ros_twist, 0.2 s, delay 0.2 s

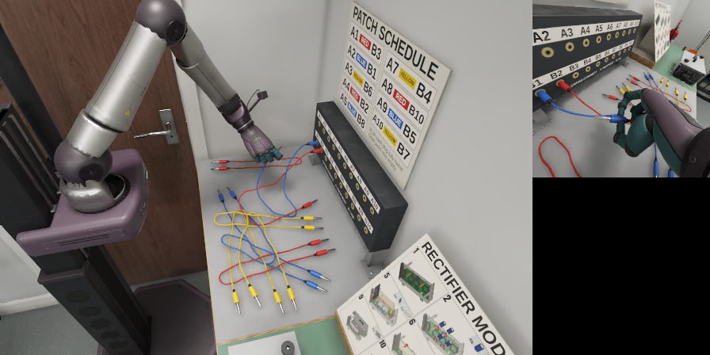R 540 170 133, 37 11 -92, 29 -96 0, 1, tips 17 35 106, 24 57 107, 7 45 63, -10 42 57, -22 41 51. Base. Camera 346 -642 836, 15 71 -69, 98 -22 -1

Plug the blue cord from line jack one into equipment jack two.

twist: {linear: {x: 0.173, y: 0.017, z: 0.075}, angular: {x: -0.01, y: 0.02, z: -0.38}}
gripper: {position: 0.000}
thumb: {thumb_x: 0.002, thumb_y: -0.001, thumb_z: 0.003}
index: {index_x: -0.003, index_y: 0.009, index_z: 0.006}
middle: {middle_x: 0.000, middle_y: 0.000, middle_z: 0.000}
ring: {ring_x: 0.000, ring_y: 0.000, ring_z: 0.000}
little: {little_x: 0.000, little_y: 0.000, little_z: 0.000}
cmd_vel: {linear: {x: 0.000, y: 0.000}, angular: {z: 0.00}}
